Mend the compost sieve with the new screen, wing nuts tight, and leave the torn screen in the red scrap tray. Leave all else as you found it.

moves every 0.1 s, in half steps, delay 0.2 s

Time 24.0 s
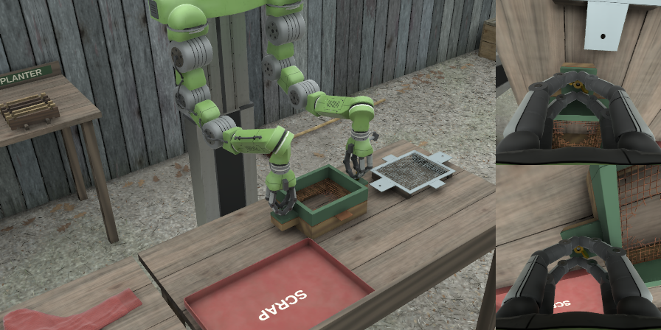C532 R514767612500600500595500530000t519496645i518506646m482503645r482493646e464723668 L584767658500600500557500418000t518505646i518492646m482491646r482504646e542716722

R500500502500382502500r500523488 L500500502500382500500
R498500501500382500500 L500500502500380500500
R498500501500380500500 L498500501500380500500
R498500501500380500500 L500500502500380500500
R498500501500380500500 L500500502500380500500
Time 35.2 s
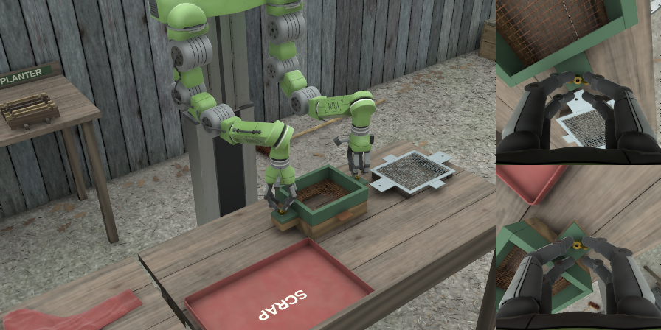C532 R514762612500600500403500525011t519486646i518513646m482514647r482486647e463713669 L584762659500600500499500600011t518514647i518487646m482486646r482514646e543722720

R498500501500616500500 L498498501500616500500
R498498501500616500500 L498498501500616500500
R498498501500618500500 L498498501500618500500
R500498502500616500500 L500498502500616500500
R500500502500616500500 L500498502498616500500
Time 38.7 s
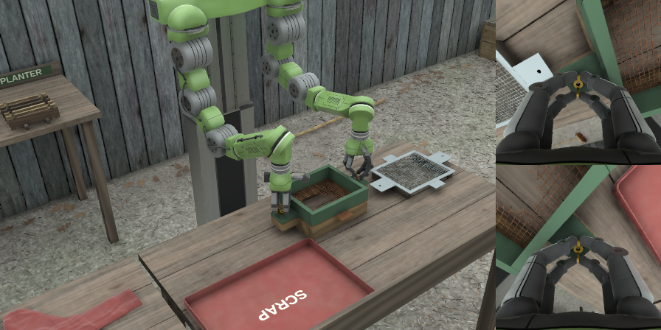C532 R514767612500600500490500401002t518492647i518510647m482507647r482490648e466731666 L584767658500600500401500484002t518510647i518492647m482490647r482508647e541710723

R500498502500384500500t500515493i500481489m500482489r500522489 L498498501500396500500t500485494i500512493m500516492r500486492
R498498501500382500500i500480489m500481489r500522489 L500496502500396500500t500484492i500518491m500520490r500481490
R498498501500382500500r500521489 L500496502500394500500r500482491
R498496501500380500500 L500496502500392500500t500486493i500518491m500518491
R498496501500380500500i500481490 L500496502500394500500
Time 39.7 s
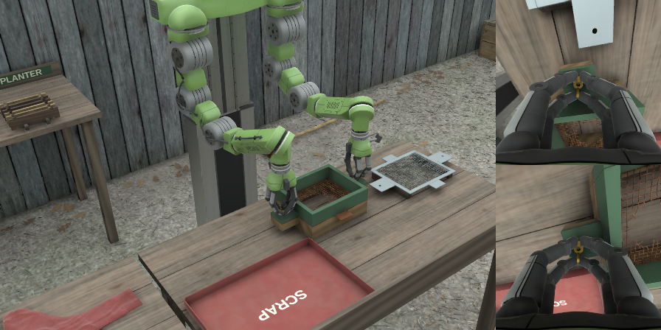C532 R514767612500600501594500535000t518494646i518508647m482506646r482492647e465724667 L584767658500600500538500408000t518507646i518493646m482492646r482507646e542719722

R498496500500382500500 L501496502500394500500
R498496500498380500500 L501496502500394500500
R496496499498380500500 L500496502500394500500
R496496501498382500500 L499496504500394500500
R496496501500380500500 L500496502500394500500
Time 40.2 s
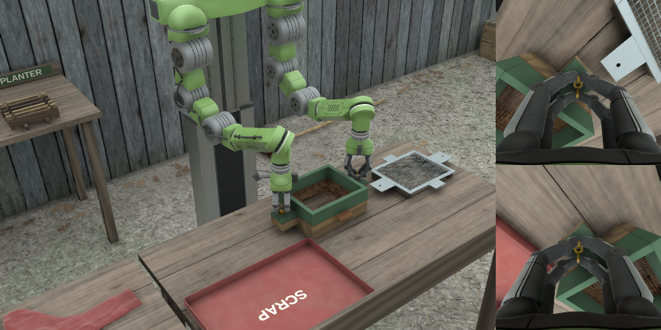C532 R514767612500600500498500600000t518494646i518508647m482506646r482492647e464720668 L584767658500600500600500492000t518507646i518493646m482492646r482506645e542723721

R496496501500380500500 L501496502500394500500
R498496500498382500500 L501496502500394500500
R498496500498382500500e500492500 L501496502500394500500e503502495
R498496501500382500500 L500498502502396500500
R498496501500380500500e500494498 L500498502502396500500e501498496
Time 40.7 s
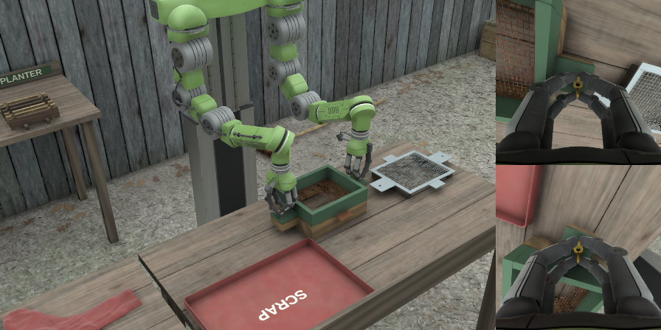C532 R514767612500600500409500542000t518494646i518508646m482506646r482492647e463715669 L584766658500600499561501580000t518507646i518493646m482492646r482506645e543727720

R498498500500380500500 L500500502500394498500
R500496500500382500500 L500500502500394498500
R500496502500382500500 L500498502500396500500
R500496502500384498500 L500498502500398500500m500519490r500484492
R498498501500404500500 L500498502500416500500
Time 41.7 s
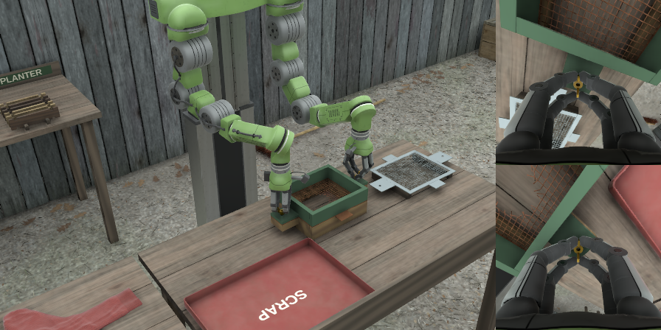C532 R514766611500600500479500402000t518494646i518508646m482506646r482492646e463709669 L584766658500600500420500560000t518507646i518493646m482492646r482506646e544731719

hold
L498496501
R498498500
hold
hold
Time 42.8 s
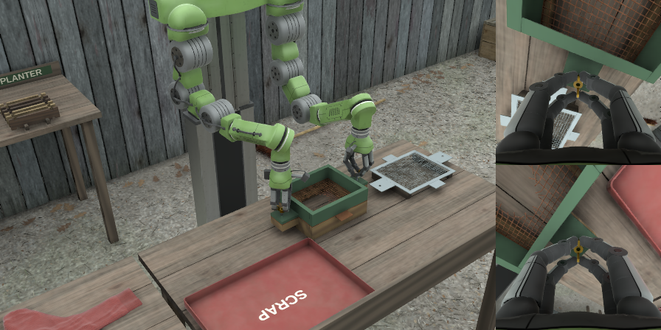C532 R514764611500600500475500403000t518494646i518508646m482506646r482492647e463708669 L584764659500600500420500560000t518507647i518493646m482492646r482507646e544730719

R472496464500568500500 L513496548500544500500
R469500459500578500500i500490495m500490496r500511495 L512504561502562499500i500511495m500510495r500492496
R469508457498586500500t500507497m500491496 L510512568502574499500i500510495
R475522461498588500500i500490496 L506526567500576500500t500493497
R480534464500584500500r500510496 L504540561500572500500m500509496
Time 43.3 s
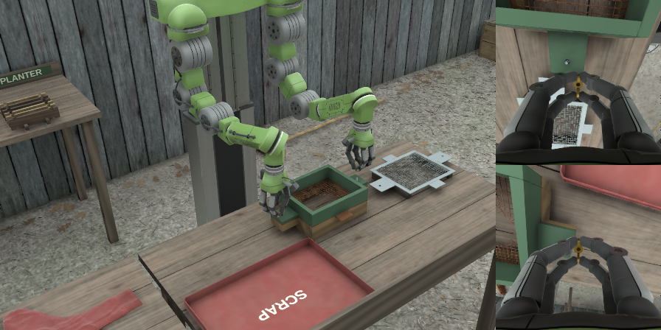C532 R508763603500600501428500430000t518493646i518509646m482507646r482492647e463710665 L587763669500600500445500584000t518507647i518492646m482492646r482507646e542728726

R483548469500578500500 L500552549500564500500i500510496r500492497
R485556476498568500500t500506497i500489495 L499558537502552500500
R488558483498554500500m500490496 L500556527502538500500
R491552487498538500500 L499548520500526500500
R493538494498522500500 L499534512500514498500
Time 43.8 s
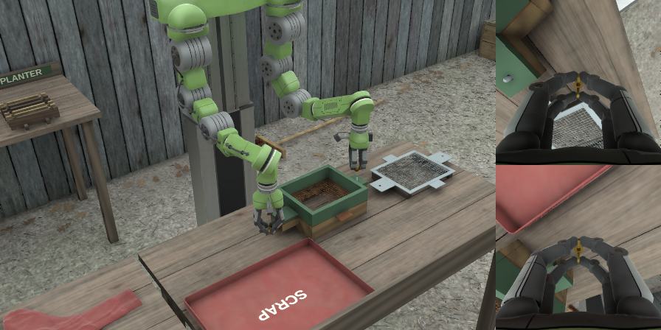C532 R503774594500600501400500498000t518494646i518509647m482507646r482492647e463716659 L588775684500600500505500600000t518507647i518492646m482492646r482507646e535733736

R497526497498512500500 L499522506500506498500
R498516500 L499514504
R498508501 L500508502
hold
hold
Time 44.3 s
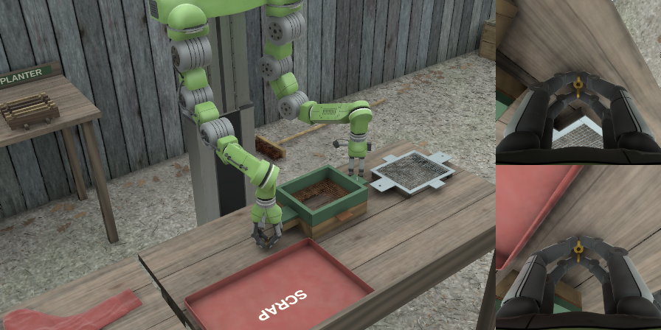C532 R502784591500600500402500519000t518493646i518509646m482507646r482492647e463720658 L588784686500600500519500598000t518507647i518492646m482492646r482508646e533735739

R500500502
hold
Rt500505498i500493497m500493497r500508497 Lt500495498i500508497m500507498r500494498
Rt500502499i500497499m500497499r500503499 Lt500498499i500503499m500502499r500498499
R500498502t500499500i500501500m500501500r500499500 L500498502t500501500i500499500m500499500r500501500
Rt500498500i500501500m500501500r500499500 Lt500501500i500499500r500501500
Rt500498500i500502500m500502500r500498500 Lt500502500i500498500m500498500r500502500
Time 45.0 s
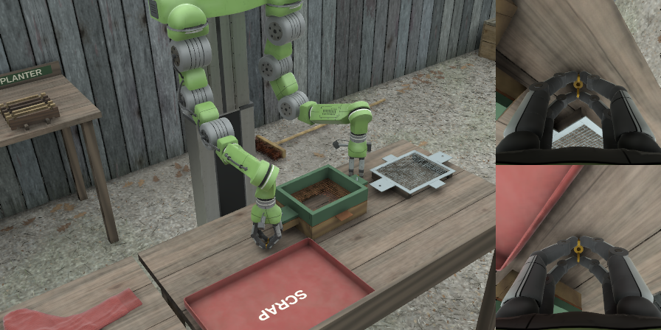C532 R502784591500600500402500519000t518493646i518509647m482508647r482491647e463720658 L588784686500600500518500598000t518508647i518492646m482491646r482508646e533735739

Rt500498500i500502500m500502500r500498500 Lt500502500i500498500m500498500r500503500
Rt500495500i500505500m500507500r500494500 Lt500506500i500494500m500494500r500506500
R498494501t500489500i500511500m500511500r500489500 L498494501t500511500i500489500m500489500r500511500
R500486502t500484500i500515500m500516500r500485500 L498488501500502500500t500515499i500484500m500484500r500515500
R501468504t500483500i500517500m500517500r500484500 L500476500500508500500t500517499i500481500m500481500r500518500
R502450507500502500500i500511500 L503464497500518500500t500518499i500480500m500480500r500519500
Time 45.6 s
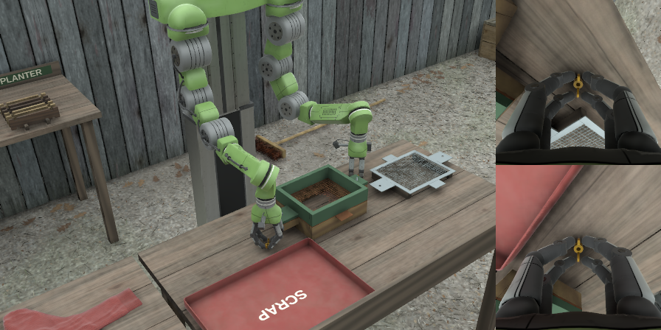C532 R502784592500600500402500519013t518486646i518515647m482514647r482485647e463720659 L588784686500600500518500598014t518515647i518486646m482485646r482514646e533735739

R505430514500504500500 L506452493500536500500t500518500i500481500m500480500r500520500
R509418521502508500500 L511446488500554500500t500515500i500485500m500485500r500516500
R518422537502512500500 L514448485500570500500
R528432552502518500500 L515452481500584500500
R538452571502526500500 L515462479500590500500
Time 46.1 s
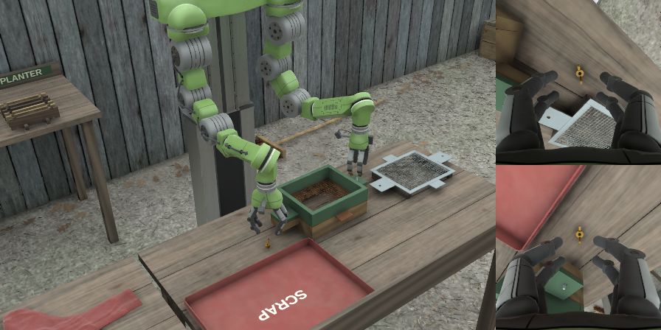C532 R503772593501600499402501521045t518469646i518530647m482531647r482470647e463716660 L589775685500600500538500592063t518540646i518461647m482460647r482539647e536731736

R544472587501532502500 L515472479500592500500
R550488597500534502500 L515482479500592500500
R555494602500536500500 L517486480500594500500
R555496602502536499500 L517488480498594500500
R553498602502536499500 L515490479498592500500
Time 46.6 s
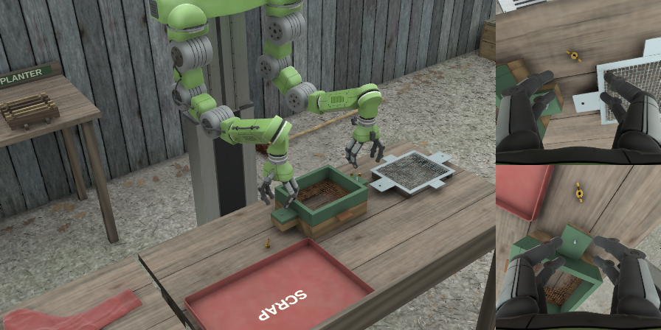C532 R514758614500600499411500545046t518469646i518531647m482531647r482469647e463714670 L594765679500600500596500528076t518546646i518455646m482454646r482546646e541723731

R553498602502536500500 L515494479500592500500
R554496600502536500500e512498526 L515496479500590500500e511490488
R548498590502532499500e511498521 L513496483498578500500
R539498576502526499500e510500517 L510496486498564500500
R526498554502520499500 L506498491500546500500
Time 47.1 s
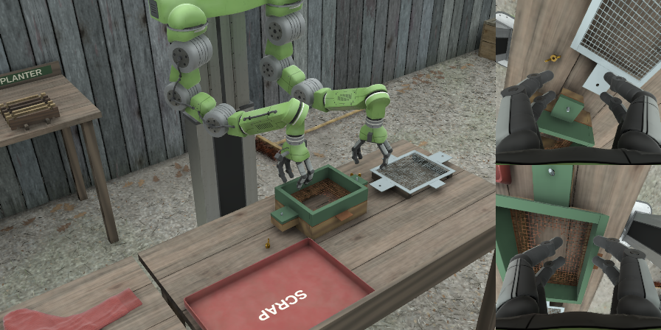C532 R529757641499600499431500573046t518469646i518531647m482531647r482469647e465717679 L599763673500600500583501445076t518546646i518455646m482454646r482546646e546717726

R515498532502512499500 L501498494500530498500
R504500516 L499498496499514498500
R501500504500502500500
hold
hold
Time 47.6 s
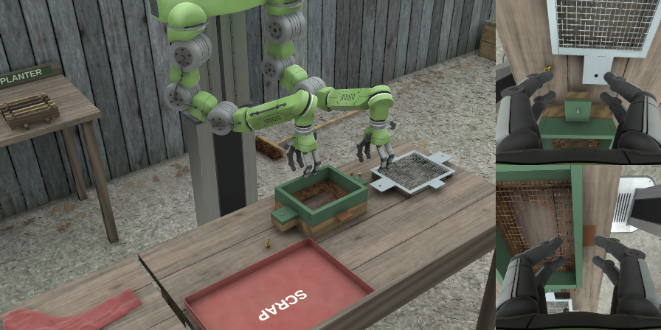C532 R536757654500600500444500583046t518469646i518531647m482531647r482469647e467717682 L601763670500600500556500417076t518546646i518455646m482454646r482546646e547715724

R498502501t500502500i500497500m500497500r500504500
R498508501t500504500i500495500m500495500r500506500
R498516501t500504500i500495500m500495500
R496522499t500504500i500495500m500495500r500506500
R496528499t500504500i500495500m500495500r500506500
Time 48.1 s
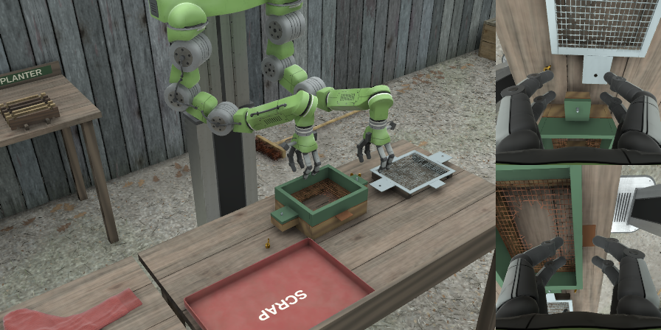C532 R536758654500600500444500583042t518471646i518529647m482529647r482472647e467718682 L601763670500600500556500417076t518546646i518455646m482454646r482546646e547715724

R498532501t500504500i500495500m500495500r500506500
R498528501t500504501i500495500m500495500r500506500
R498524501t500504501i500495500m500495500r500506500
R498516500t500505500i500495500m500495500r500506500
R498508500t500506500i500495500m500495500r500506500
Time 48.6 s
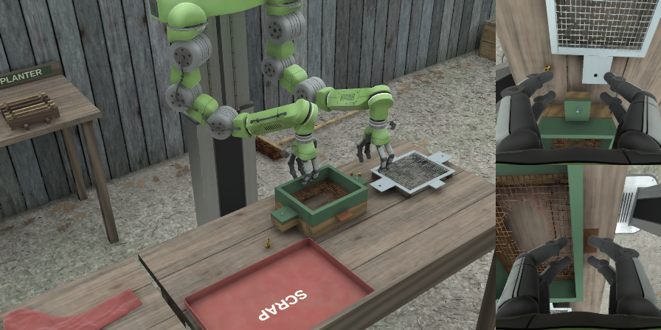C532 R536766654500600500444500583028t518477647i518521647m482522647r482480647e467722682 L601763670500600500556500417076t518546646i518455646m482454646r482546646e547715724

Rt500506500i500495500m500495500r500506500
R498500501t500506500i500495500m500495500r500506500
Rt500506500i500495500m500495500r500501499
Rt500506500i500499500m500499500
Rt500513494i500481492m500481492r500521490
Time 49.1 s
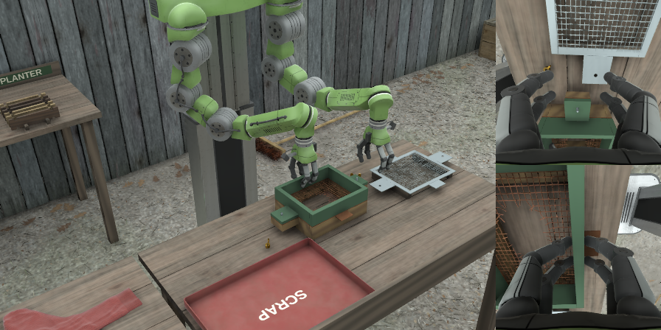C532 R536768654500600500444500583014t518486647i518515647m482515647r482487648e466723682 L601763670500600500556500417076t518546646i518455646m482454646r482546646e547715724

Rt500525485i500465478m500465478r500539476
Rt500533477i500453465m500453465r500548464
R498496500m500454466r500546465
R498492500i500455466m500455466
R498488500t500531479r500545466
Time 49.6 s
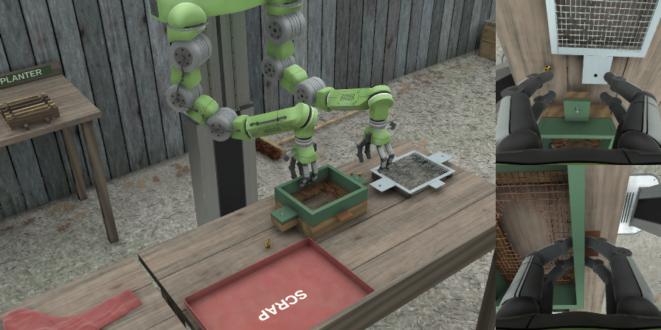C532 R536769654500600500444500583008t518489646i518513646m482513646r482489646e466723682 L601763670500600500556500417076t518546646i518455646m482454646r482546646e547715724

R500480500
R500472500
R498462500
R498456500
R498456501
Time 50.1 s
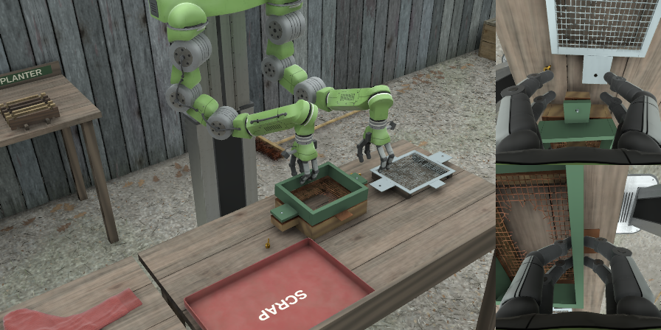C532 R536765654500600500444500583008t518489646i518513646m482513646r482489646e467721682 L601763670500600500556500417076t518546646i518455646m482454646r482546646e547715724

R498460501
R498470501
R498480501
hold
hold
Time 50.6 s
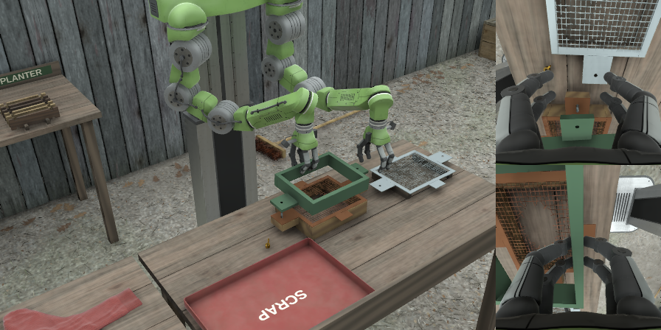C532 R536755654500600500444500583008t518489646i518513646m482513646r482489646e468716681 L601763670500600500556500417076t518546646i518455646m482454646r482546646e547715724

hold
hold
R490496491 L494500499
R480494481 L489500495
R464492464 L482502491
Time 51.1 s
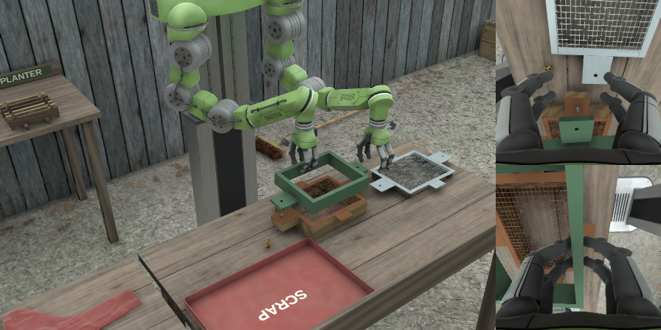C532 R536754654499600500444499583008t518489646i518513646m482513646r482489646e468715681 L601763670500600500556500417076t518546646i518455646m482454646r482546646e547715724

R447490448 L474504487
R432490434 L471506485
R422488423 L469506482502500499500
R419486418 L469508482
R418486416 L471508483
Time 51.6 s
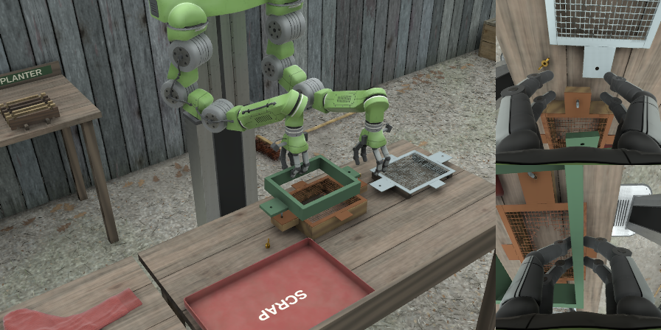C532 R527752644500600501444499583008t518489646i518513646m482513646r482489646e462713680 L597764667500600500556500417076t518546646i518455646m482454646r482546646e546716724

R418486416 L471506483
R420486416 L471506483
R420486416 L471506485
R417486418 L471506485500500498500
R418486416 L471506483
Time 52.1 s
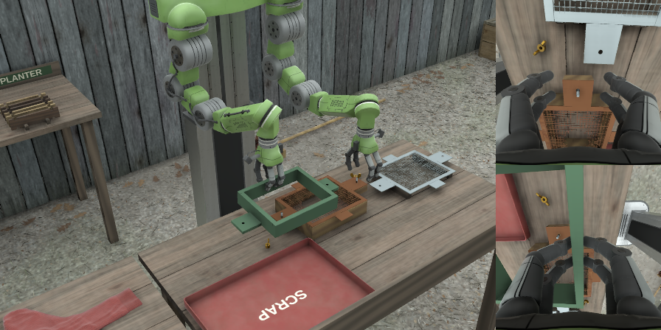C532 R503749619500600501444499583008t518489646i518513646m482513646r482489646e457709675 L589766662501600501556500417076t518546646i518455646m482454646r482546646e543717722

R420488416498502500500 L473508483
R420486416 L477510486
R421486421i500456468m500456468 L482514491
R431486429 L491520496
R445488441496500501500 L496524501
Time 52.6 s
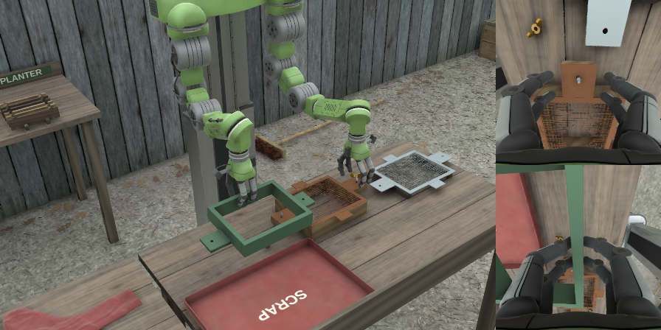C532 R481746596501600501445499583008t518489646i518512645m482513646r482489646e454705664 L582769657502600502556500417076t518546646i518455646m482454646r482546646e541719721

R461490459 L500518502
R475492477 L499512504
R490494491
R498496500 L501502504
hold
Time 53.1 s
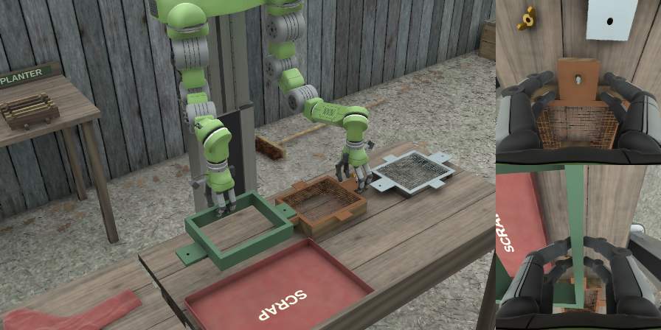C532 R468744582500600501445500583008t518489646i518513646m482513646r482489646e452702654 L580774656502600501556500417076t518546646i518455646m482454646r482546646e540721721

hold
hold
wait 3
R501496502
hold
hold
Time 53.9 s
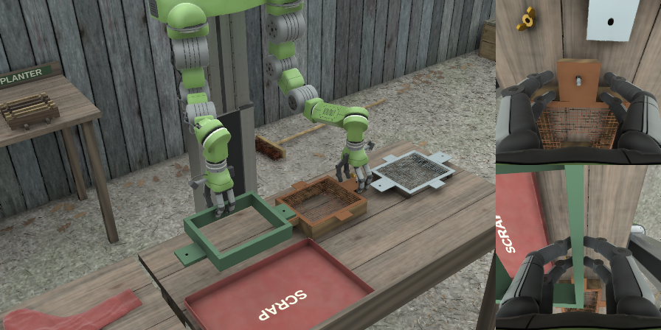C532 R467744581500600500445500583008t518489646i518513646m482513646r482489646e452702654 L580774656502600501556500417076t518546646i518455646m482454646r482546646e540721722

R499498504
Lt500494500i500505500m500505500r500495500
L500500502
Li500505500m500505500r500495500
L500500502t500495500i500505500m500505500r500495500
Lt500495500i500505500m500505500r500495500
Lt500495500i500505500m500505500r500495500
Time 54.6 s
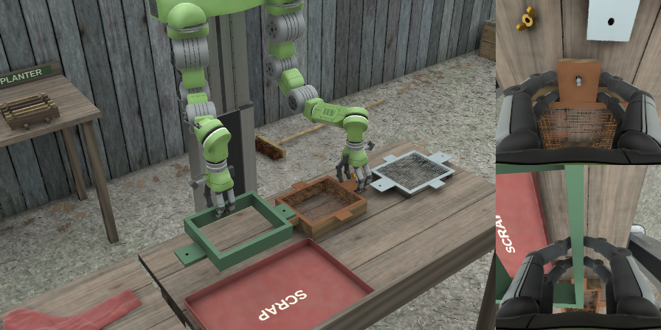C532 R467744581500600500445500583008t518489646i518513646m482513646r482489646e452702654 L580775656502600501556500417066t518541646i518459646m482458646r482541646e540721722

Lt500501500i500500501m500501500r500499500
Lt500497500i500506500m500505500r500495500
Lt500493500i500511499m500511499r500490499
Lt500489499i500515497m500515498r500486498
Lr500486498
L500496502
L500490502
L500482502
Rt500532478m500456467r500545467 L499472504
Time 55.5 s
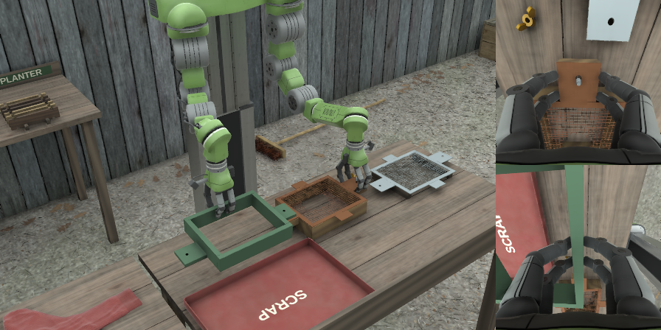C532 R468744581500600500445500583008t518489646i518513646m482513646r482489646e452702654 L580774656502600501556500417059t518537647i518463647m482463647r482537647e540721722

L499462504500500502500
L501452502497500503500
L501446502497500505500
L500450502
L500464502499500504500
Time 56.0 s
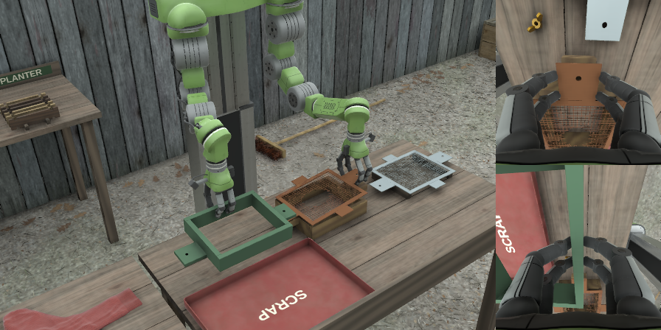C532 R467744581500600500445500583008t518489646i518513646m482513646r482489646e452702654 L580765656501600500556500417059t518537647i518463646m482463647r482537647e541718721

L501480502m500512498r500491498
Lt500490498i500514498r500495499
L501496502
Le500490502
hold
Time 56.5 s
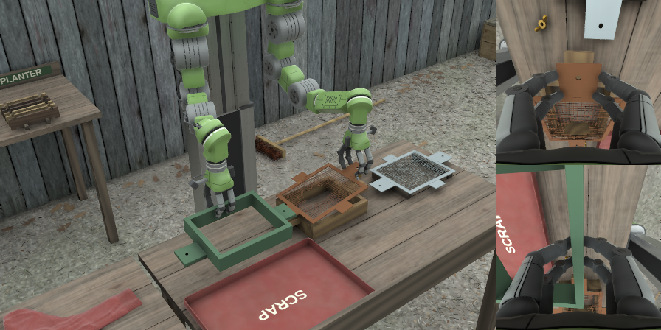C532 R467744581500600500445500583008t518489646i518513646m482513646r482489646e452702654 L580759656499600499556500417059t518537647i518463646m482468646r482532646e542714720

hold
hold
L500504502498500501500
L502512500497502503500
L507522498496502507500e510522494
L509528496494502509500e514522495
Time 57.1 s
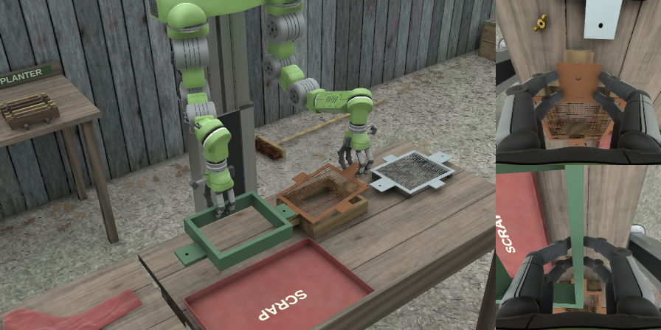C532 R468744581500600500445500583008t518489646i518513646m482513646r482489646e452702654 L581760656498600498556500417059t518537647i518462646m482468646r482532646e542714721

L509528498494502509500
L506520500495502505500
L503514505497500503500
L501506504498500501500
hold
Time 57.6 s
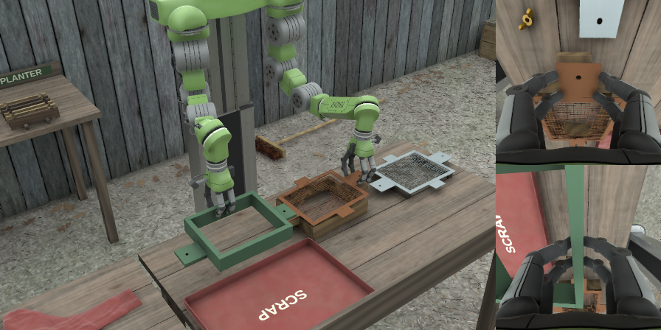C532 R468744581500600500445500584008t518489646i518512645m482513646r482489646e452702654 L583767655491599494554500416059t518537647i518462646m482468646r482532646e544719720

L500500502
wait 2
Lt500492499i500511499m500506499r500496500
L500498502500500498500t500497500i500504500m500502500r500499500
Lt500501500i500499500m500499500r500501500
Lt500501500i500499500m500498500r500502500
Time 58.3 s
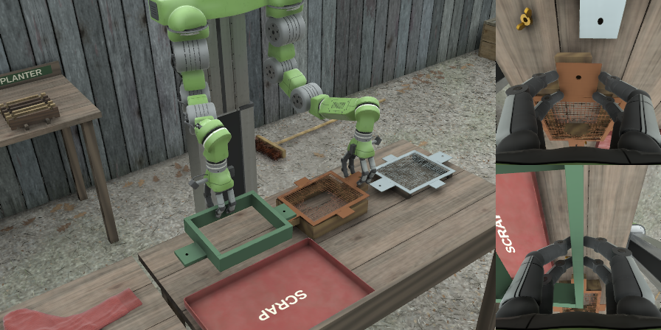C532 R468744581500600500445500583008t518489646i518512645m482513646r482489646e452702654 L583767655490599493554500416059t518537647i518462646m482468646r482532646e544719721

Lt500502500i500498500m500497500r500503500
Lt500502500i500498500m500497500r500503500
Lt500505500i500495500m500492500r500508500
L497500503502500499500t500507500i500493500m500489500r500511500
L497502503506500493500t500505500i500495500
L498502501507500489500
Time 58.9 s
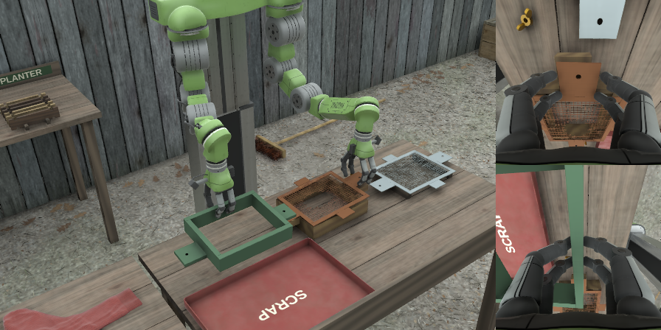C532 R468744581500600500445500583008t518489646i518512645m482513646r482489646e452702654 L583767655491599494554500416066t518541647i518459647m482464646r482536646e544719721

L498502501508500485500
L498502501510500484500
L498502501511500482500
L498502500511500482500
L498502501510500486500
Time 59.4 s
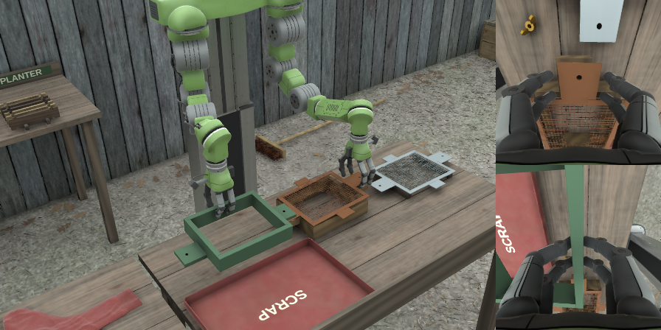C532 R468744581500600500445500583008t518489646i518512645m482513646r482489646e452702654 L582768655501600501554500416076t518546647i518454647m482455646r482545646e542719720

L498502501507500487500
L500500502504500491500
L500500502503500495500
hold
hold
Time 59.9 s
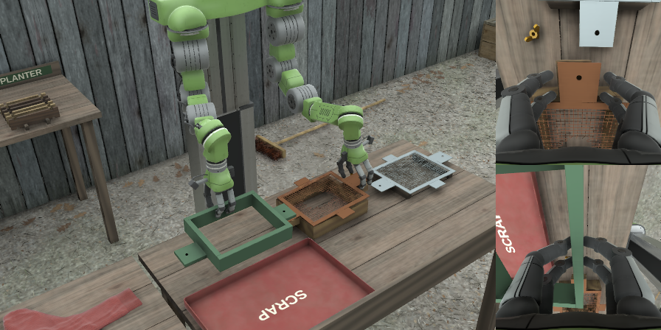C532 R467744581500600500445500583008t518489646i518512645m482513646r482489646e452702654 L582769655514599509554500416076t518546647i518454647m482455646r482545646e540719718

hold
Lt500495500i500505500m500506501r500494501
L500498502
Lt500495500i500505500
Lt500495500i500505500m500505500r500495500
L501498502t500495500i500505500m500505500r500495500
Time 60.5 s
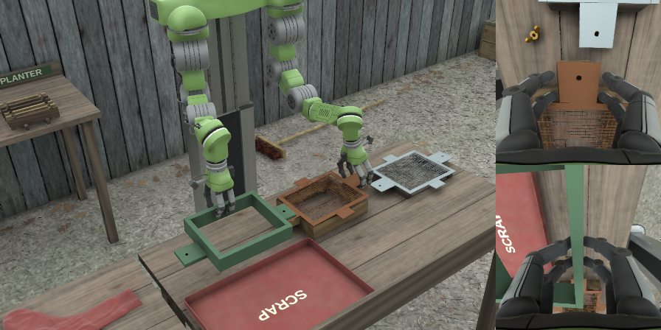C532 R468744581500600500445500583008t518489646i518512645m482513646r482489646e452702654 L582769655515598510554500416072t518544647i518456647m482457647r482543647e540719718

Lt500495500i500505500m500505500r500500499
Rt501533477i500456469m500456468 Lt500499500i500501500m500501500r500499500
Lt500495499i500507499m500507499r500492499
Lt500490498i500513498m500514497r500485498
Lt500487497i500518496m500519496r500481496
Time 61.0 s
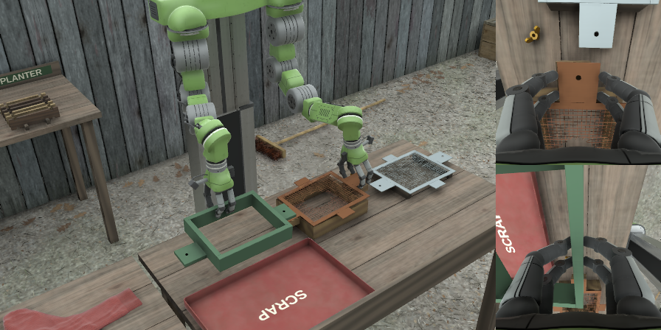C532 R467744581500600500445500583008t518489646i518513646m482513646r482489646e452702654 L583769655515598510554500416061t518538647i518461647m482462647r482539647e540719718

L500498502t500488498i500518497
L500496502i500517497
L500492502
L500486502499500504500
L499476504497500505500
L501470504495500505500
L501464502494500507500
